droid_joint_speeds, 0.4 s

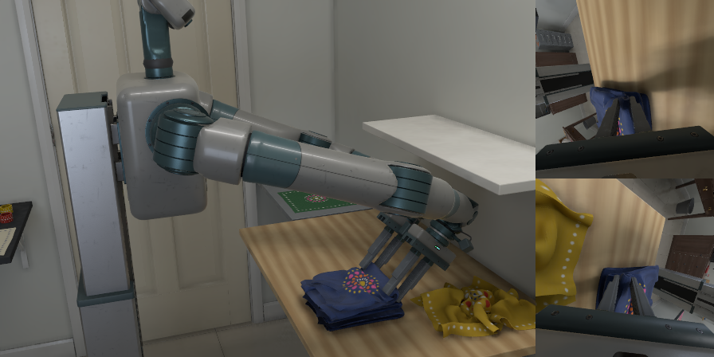R joints 75 19 -105 59 -66 99 127, 553 -169 66, -67 -2 -74, -74 -2 67, 26. L joints 67 -3 -85 39 100 -106 -44, 554 -24 66, -67 -2 -74, 74 2 -67, 25. Torso joints 779. Base. Camera -22 -1296 764, 23 93 -30, 97 -25 -5

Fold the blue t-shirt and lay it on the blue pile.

[0.00, 0.02, 0.00, 0.00, 0.00, 0.01, -0.02, 0.80, 0.00, 0.04, 0.01, 0.06, 0.00, -0.01, 0.02, 0.81, 0.000, 0.000, 0.000, 0.000]
